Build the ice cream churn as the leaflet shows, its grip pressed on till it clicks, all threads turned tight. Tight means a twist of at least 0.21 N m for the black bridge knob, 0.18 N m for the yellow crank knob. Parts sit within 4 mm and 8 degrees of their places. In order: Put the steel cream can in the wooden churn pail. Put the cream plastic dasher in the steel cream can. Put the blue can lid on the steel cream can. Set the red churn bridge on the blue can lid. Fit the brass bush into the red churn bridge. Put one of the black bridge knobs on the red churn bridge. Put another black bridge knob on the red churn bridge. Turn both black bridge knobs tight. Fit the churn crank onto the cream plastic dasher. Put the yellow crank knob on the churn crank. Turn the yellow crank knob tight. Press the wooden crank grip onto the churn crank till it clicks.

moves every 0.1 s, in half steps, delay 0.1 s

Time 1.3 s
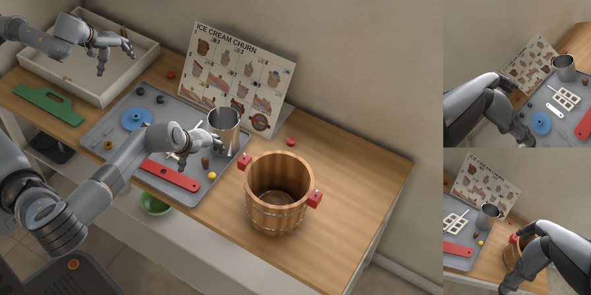C553 R476812478500600499573501568096t517487622i529606624m506607625r482607621e412746386 L412796559500600499427500432096t517513622i529394623m506393625r482393621e317780583

hold
R500496500 L500496500
R500488500e500488500 L500488500e500488500
R500476500e500474500 L500476500e500476500
R500464500e500462500 L500464500e500464500
R497456499e500458500 L497456499e500458500
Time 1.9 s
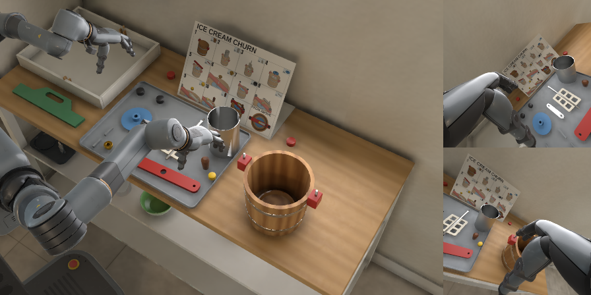C553 R476808478500600499573501568096t517487622i529606624m506607625r482607621e412744386 L412793559500600499427500432096t517513622i529394623m506393625r482393621e317777583

R497446499e499458498 L497448499e502452499
R500448500e499458498 L500448500e502454499
R500456500e500458500 L500454500e502456499
R500460500e500458500 L500460500e500458500
R500458500e500458500 L500460500e500458500
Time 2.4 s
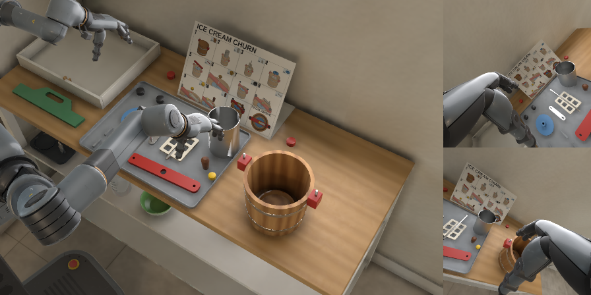C553 R476795478500600499573501568096t517487622i529606624m506607625r482607621e412732385 L412779559500600499427500432096t517513622i529394623m506393625r482393621e318765583

R500458500e500458500 L500458500e500458500
R500458500e500458500 L500456500e500458500
R500458500e500458500 L500458500e500458500
R500458500e500458500 L500458500e500458500
R500460500e500458500 L500460500e500460500
